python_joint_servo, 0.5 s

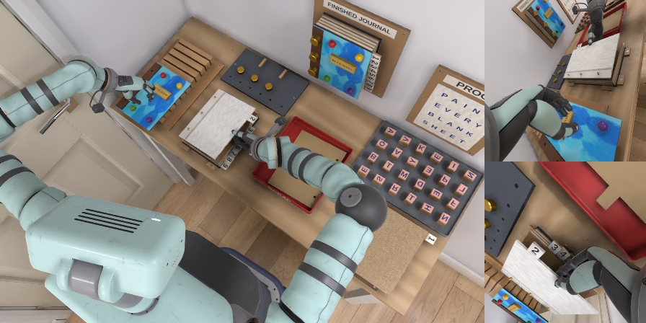R joints 101 27 -109 89 -52 11 -37, 475 147 63, 11 99 -10, -6 -10 -99, 0, tips 13 33 104, 20 42 106, 5 43 106. L joints -16 96 15 110 122 -54 -9, 415 424 119, -1 0 -100, -83 55 1, 21, tips 13 -23 104, 20 -56 105, 5 -56 105. Torso joints 242. Base. Camera 163 -223 1029, 24 29 -92, 54 -83 -12
right.servo_j([1.756, 0.475, -1.900, 1.561, -0.905, 0.192, -0.649])
right.gripper.move(0.000)
right.move_thumb(0.013, 0.033, 0.104)
right.move_index(0.020, 0.042, 0.106)
right.move_middle(0.005, 0.043, 0.106)
left.servo_j([-0.271, 1.679, 0.263, 1.915, 2.134, -0.942, -0.154])
left.gripper.move(0.021)
left.move_thumb(0.013, -0.023, 0.104)
left.move_index(0.020, -0.056, 0.105)
left.move_middle(0.005, -0.056, 0.105)
torso.move(0.242)
base.move(0.000, 0.000, 0.000)

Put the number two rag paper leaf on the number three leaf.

right.servo_j([1.877, 0.418, -1.981, 1.532, -0.848, 0.259, -0.660])
right.move_thumb(0.014, 0.038, 0.102)
right.move_index(0.020, 0.040, 0.105)
right.move_middle(0.005, 0.041, 0.104)
left.servo_j([-0.269, 1.679, 0.261, 1.914, 2.135, -0.942, -0.157])
left.move_thumb(0.013, -0.022, 0.104)
left.move_middle(0.005, -0.057, 0.105)
